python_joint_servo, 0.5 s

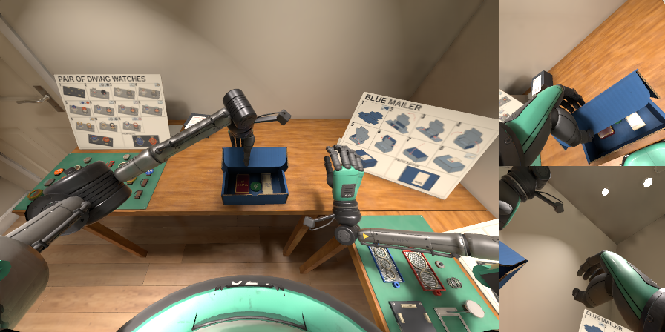R joints 50 65 -106 110 -90 -94 133, 440 -240 1095, 100 3 1, -1 7 100, 26, tips 15 27 124, 21 67 125, 4 67 125, -13 68 122, -28 70 109. L joints 58 21 -62 100 35 -97 62, 476 9 1054, -17 0 -99, -99 -3 17, 52, tips 14 -13 124, 21 -80 125, 4 -80 126, -12 -80 122, -28 -81 109. Torso joints 392. Base. Head 0 48. Camera 84 -1 1449, 66 0 -75, 0 -100 0
right.servo_j([0.880, 1.135, -1.858, 1.925, -1.566, -1.644, 2.318])
right.gripper.move(0.026)
right.move_thumb(0.015, 0.027, 0.124)
right.move_index(0.021, 0.067, 0.125)
right.move_middle(0.004, 0.067, 0.125)
right.move_ring(-0.013, 0.068, 0.122)
right.move_little(-0.028, 0.070, 0.109)
left.servo_j([1.007, 0.366, -1.078, 1.751, 0.618, -1.693, 1.090])
left.gripper.move(0.052)
left.move_thumb(0.014, -0.013, 0.124)
left.move_index(0.021, -0.080, 0.125)
left.move_middle(0.004, -0.080, 0.126)
left.move_ring(-0.012, -0.080, 0.122)
left.move_little(-0.028, -0.081, 0.109)
torso.move(0.392)
base.move(0.000, 0.000, 0.000)
head.move(0.001, 0.838)

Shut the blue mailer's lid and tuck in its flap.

right.servo_j([0.879, 1.147, -1.856, 1.922, -1.567, -1.646, 2.333])
right.move_thumb(0.015, 0.027, 0.125)
right.move_index(0.021, 0.068, 0.126)
left.servo_j([0.778, 0.529, -1.439, 2.070, -0.210, -1.540, 1.475])
left.gripper.move(0.040)
left.move_thumb(0.015, -0.020, 0.124)
left.move_index(0.021, -0.077, 0.125)
left.move_middle(0.004, -0.079, 0.125)
left.move_ring(-0.012, -0.075, 0.122)
left.move_little(-0.028, -0.076, 0.109)
